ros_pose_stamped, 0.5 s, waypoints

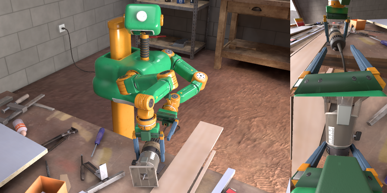R 327 -397 30, 12 -2 -99, -93 -36 -10, 80. L 290 -281 47, 19 -97 -15, -98 -20 3, 80. Camera 780 -1140 772, -47 74 -49, 84 54 -1
right_pose: {position: {x: 0.3268, y: -0.3975, z: 0.0304}, orientation: {x: -0.822, y: 0.567, z: -0.054, w: 0.025}}
right_gripper: {position: 0.0800}
left_pose: {position: {x: 0.2902, y: -0.2809, z: 0.0472}, orientation: {x: 0.593, y: -0.472, z: 0.499, w: 0.420}}
left_gripper: {position: 0.0800}

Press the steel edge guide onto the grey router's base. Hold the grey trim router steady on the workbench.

right_pose: {position: {x: 0.3231, y: -0.3973, z: 0.0601}, orientation: {x: -0.822, y: 0.567, z: -0.054, w: 0.025}}
left_pose: {position: {x: 0.2903, y: -0.2810, z: 0.0473}, orientation: {x: 0.593, y: -0.473, z: 0.498, w: 0.420}}
